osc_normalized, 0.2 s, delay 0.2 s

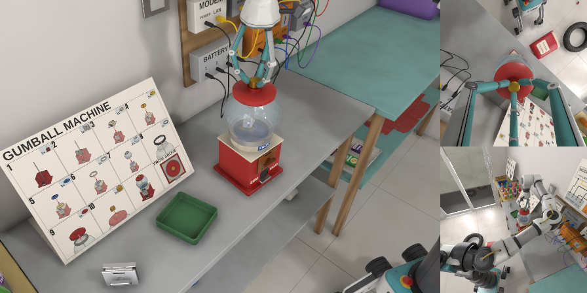R 569 -378 316, 0 0 -100, 79 61 0, 21, tips 0 -16 198, 15 8 198, -15 9 198. Base. Camera 910 318 802, -25 -69 -68, -94 34 0

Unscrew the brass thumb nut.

[-0.001, -0.001, -0.002, -0.002, -0.012, 0.166, 0.61, 0.000, 0.000, 0.000, 0.000, 0.000, 0.000, 0.000, 0.000, 0.000, 0.000, 0.000, 0.000]
